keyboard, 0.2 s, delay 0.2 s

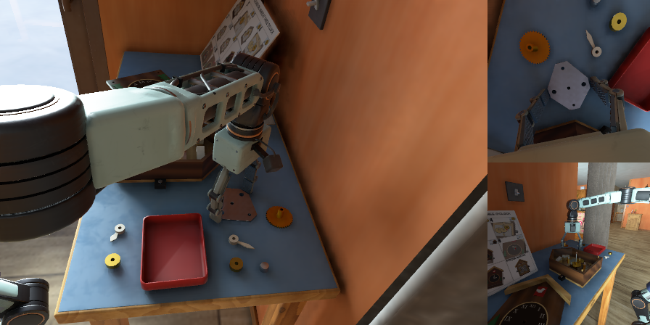R 44 524 471, -1 100 0, -59 -1 -80, 98. Camera 540, 9 66 75, 99 -13 0

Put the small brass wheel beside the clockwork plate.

> r7 z8
